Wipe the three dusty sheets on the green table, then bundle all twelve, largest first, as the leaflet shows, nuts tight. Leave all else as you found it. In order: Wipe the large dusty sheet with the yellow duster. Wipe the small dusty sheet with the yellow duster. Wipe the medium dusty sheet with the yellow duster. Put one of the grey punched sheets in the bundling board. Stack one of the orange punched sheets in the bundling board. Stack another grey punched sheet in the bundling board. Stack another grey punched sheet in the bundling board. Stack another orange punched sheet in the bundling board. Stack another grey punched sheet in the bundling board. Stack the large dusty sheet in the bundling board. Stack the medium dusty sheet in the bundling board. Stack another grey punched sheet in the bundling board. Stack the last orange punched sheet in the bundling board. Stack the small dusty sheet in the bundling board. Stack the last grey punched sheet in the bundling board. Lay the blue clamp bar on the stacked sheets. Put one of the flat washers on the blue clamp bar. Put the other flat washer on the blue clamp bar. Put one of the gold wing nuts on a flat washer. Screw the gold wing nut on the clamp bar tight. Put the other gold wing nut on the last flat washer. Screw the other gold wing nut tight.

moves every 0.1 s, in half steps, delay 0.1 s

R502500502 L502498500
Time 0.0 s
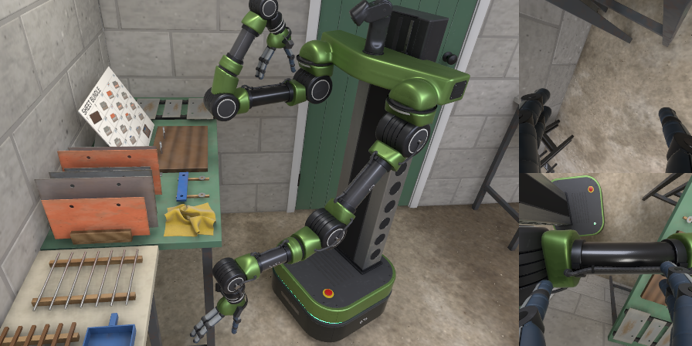C535 R523617582500600500415500447126t500425646i512574647m488574647e476639556 L481767419460588475574548547126t500575645i512426647m488426647e564704471

L507498491500498500500
L516498475500494500500
L529498457500490500500
R502498500 L537498443500488502500
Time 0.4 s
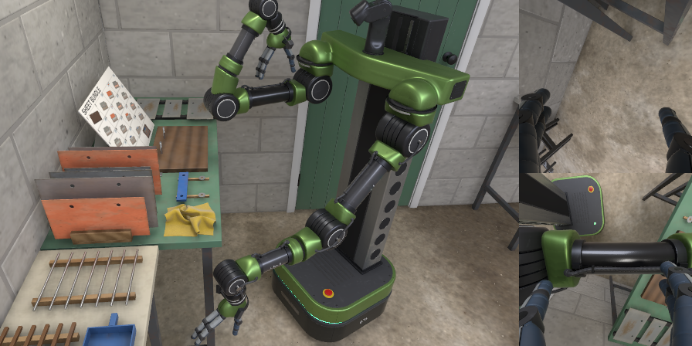C535 R523617582500600500415500447126t500425646i512574647m488574647e476639556 L483767417460588474574548548126t500575645i512426647m488426647e564703471

L541498442500488502500
L536498449500490500500
L527498466498492500500
L514498481
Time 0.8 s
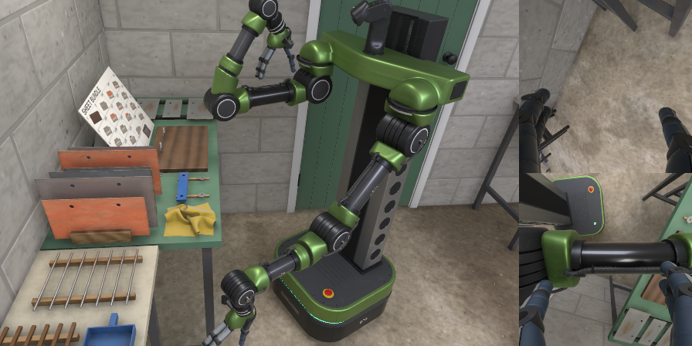C535 R523617582500600500415500447126t500425646i512574647m488574647e476639556 L489767407461588471570548553126t500575645i512426647m488426647e567703467

hold
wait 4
L502496502
hold
L502496502
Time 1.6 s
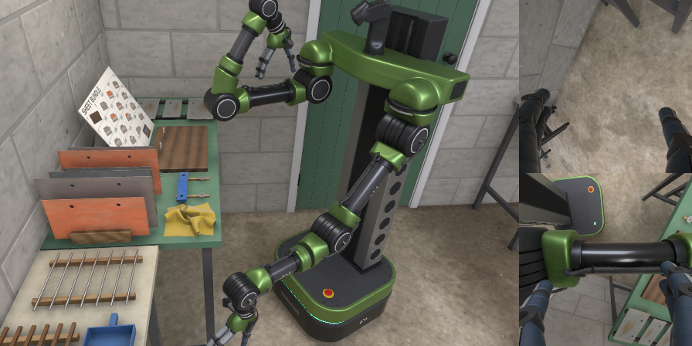C535 R523617582500600500415500447126t500425646i512574647m488574647e476639556 L490766406462587470569549554126t500575645i512426647m488426647e568703466

hold
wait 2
R502494502 L500492502
R502480502e500484500 L500478502e496478496
R502462502e500466500 L502460502e496458496
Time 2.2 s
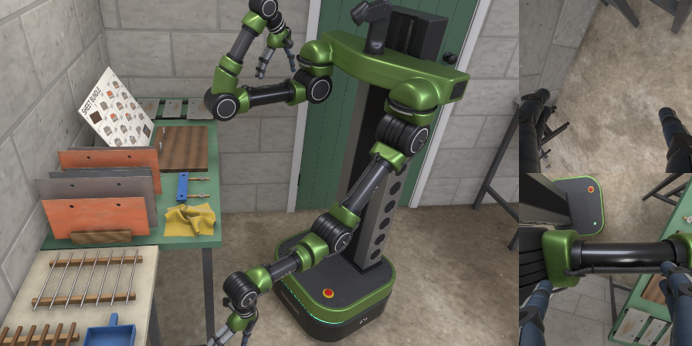C535 R523617582500600500415500447126t500425646i512574647m488574647e476638556 L490766406462587470569548554126t500575645i512426647m488426647e568704466

R502446502e500450498 L502444500e496442496
R504440502e500444498 L502438502e496440496
R502442502e502446498 L502440502e496440496
R502454500e502458498 L502452502e496444496
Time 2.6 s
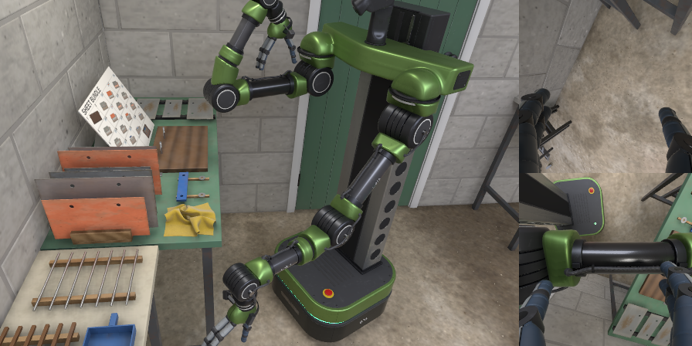C535 R523608582500600500415500447126t500425646i512574647m488574647e476630556 L490757406462587470569548554126t500575645i512426647m488426647e568696466

R502472500 L502472500
hold
hold
hold
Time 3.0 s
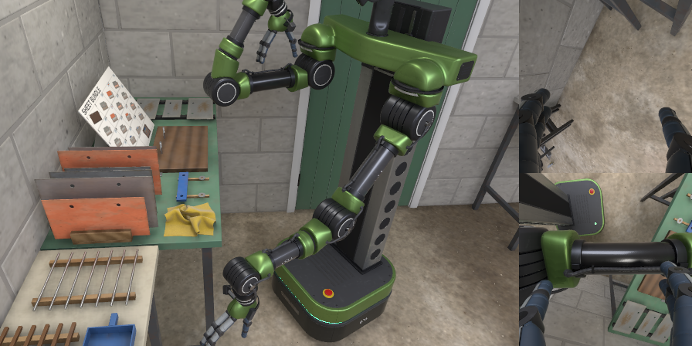C535 R523603582500600500415500447126t500425646i512574647m488574647e476625556 L490752406462587470569548554126t500575645i512426647m488426647e568689466

L500496502
hold
hold
R487498507512492501500t500507500i500493500m500493500 L524484472494512499500t500492500i500508500m500508500
R473498512524482502500t500512500i500488500m500488500 L549470442486526499500t500488500i500512500m500512500
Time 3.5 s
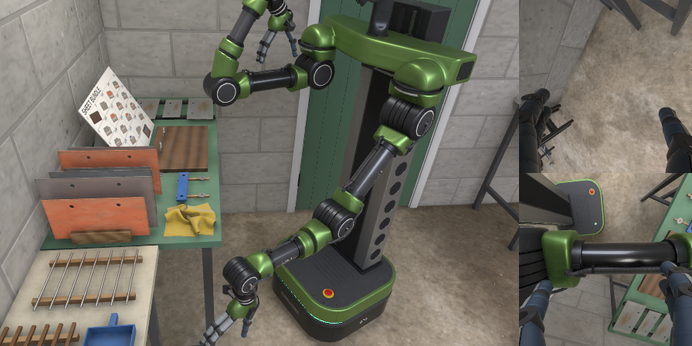C535 R523603582500600500415500447126t500425646i512573647m488573647e476624556 L490752406462587470569549553126t500575645i512426647m488426647e568689466

R457498514536474503500t500511500i500489500m500489500 L579454411480538496500t500489500i500511500m500511500
R449496510545470504500t500511499i500490499m500490499 L596444400475544492500t500489500i500511500m500511500
R440494505547466506500t500511500i500489500m500489500 L608432399473548488500t500489500i500511500m500511500
R434492499547464508500t500511500i500489500m500489500 L614428404473548484500t500489500i500511500m500511500
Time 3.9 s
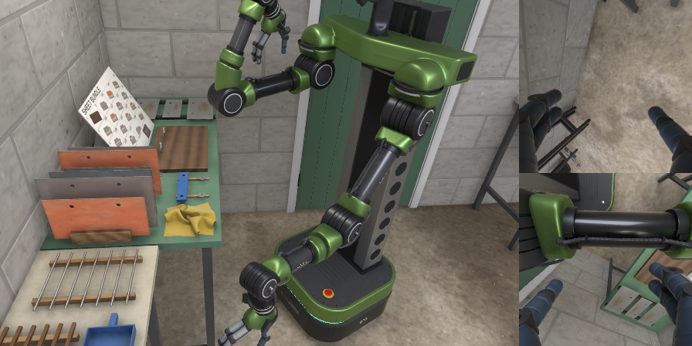C535 R515603584498598521424512436101t500440646i512559647m488559647e481630548 L503744391457585469580552530102t500560646i512441647m488441647e574692464

R429488490547464510500t500512500i500488500m500488500 L619424414474546480500t500489500i500511500m500511500
R424488478547462512500t500507500i500496500m500496500 L624420422474544474500t500489500i500511500m500511500
R421486464545462512500t500509500i500493500m500493500 L629416433475542470500t500489500i500511500m500511500
R420488454545460514500t500502500i500497500m500497500 L632414443475542468500t500489500i500511500m500511500
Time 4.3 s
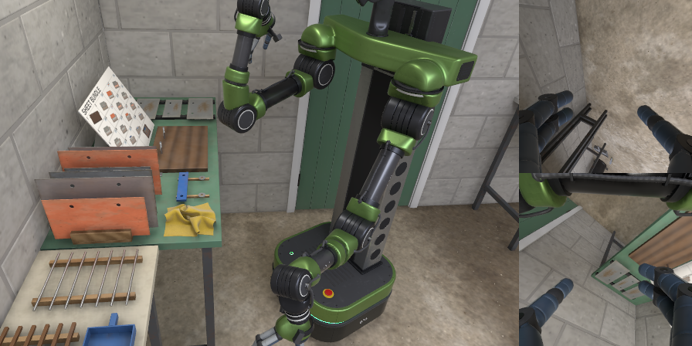C535 R502601583485588546438528426078t500452646i512548647m488548647e490640538 L523731376458585468590544499075t500547646i512455647m488455647e582695461

R421488442543460514500t500503500i500496500m500496500 L635412457479542466500t500489500i500512500m500512500
R420490432543460514500t500512499i500491500m500491500 L636412469481540463500t500488500i500512500m500512500
R421490420541460515500t500501500i500498500m500498500 L639410482483540461500t500488500i500512500m500512500
R422494412541460515500 L640410492483538461500t500487500i500513500m500513500
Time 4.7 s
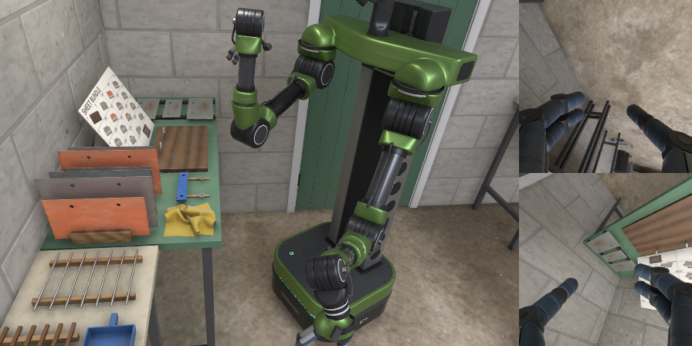C535 R490598574469574560452542423068t500457646i512543647m488543647e501650531 L544718368466588467593526475051t500535646i512466647m488466647e589697459

R426498402541460515500 L637412507485538459500t500495499i500504499m500504499
R429502393542460517500 L628418516487536461500t500484495i500513497m500513497
R434506385542460517500 L604432519489528467500t500496499i500503499m500503499
R438510379542460517500 L576450518492520475500t500487496i500510498m500510498
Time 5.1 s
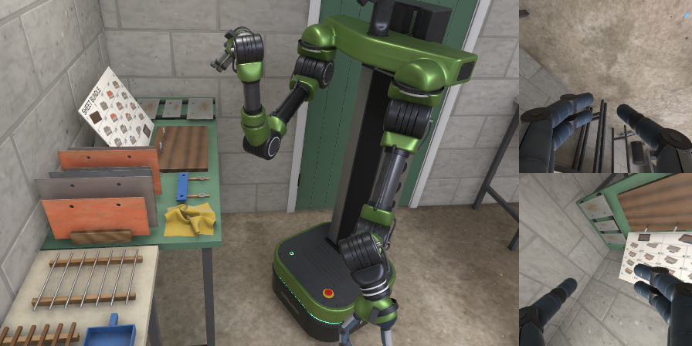C535 R476597557449554567465558426069t500456646i512542647m488542647e512660528 L568704368479591465588502452028t500522645i512477646m488477646e596700460

R443516372541458515500 L543470512495512484500t500504502i500499501m500499501
R447520370541458515500 Lt500496499i500504499m500504499
R451526366541458515500 Lt500506503i500497502m500497502
R457530365542460517500 Li500497501m500497501
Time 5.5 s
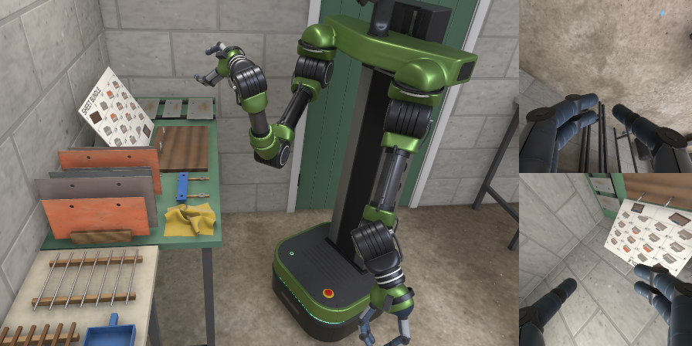C535 R464600532427529562477575438069t500456646i512543647m488543647e521668527 L578697370486592463582490444016t500516644i512483645m488483645e599701462

R463536363542458517500
R467540362541458515500
R472548360541458513500 Lt500501500
R476552361541458513500
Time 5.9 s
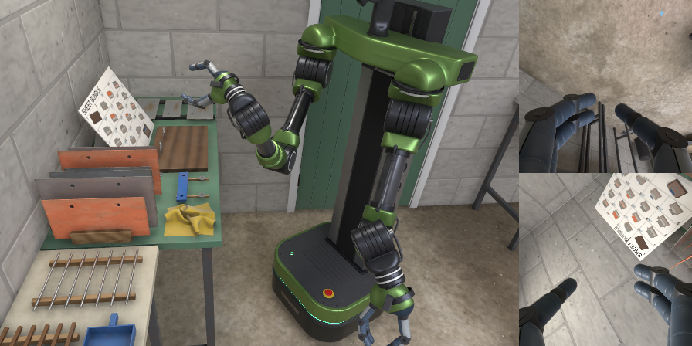C535 R457605511414511549483585451069t500456646i512543647m488543647e528675529 L578697370486592463582490444023t500520646i512480646m488480646e599702462

R482558361541458511500
R487564363543458510500
R491568364543458508500
R497574366543456508500
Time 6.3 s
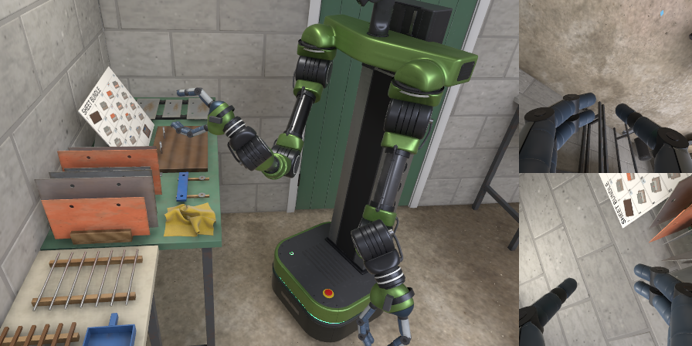C535 R453616482403494525487595472069t500456646i512543647m488543647e532680532 L578697370486592463582490444024t500521646i512480646m488480646e599701462

R501580369541456507500
R508588373541456505500
R512592377542456503500
R516598380542456501500
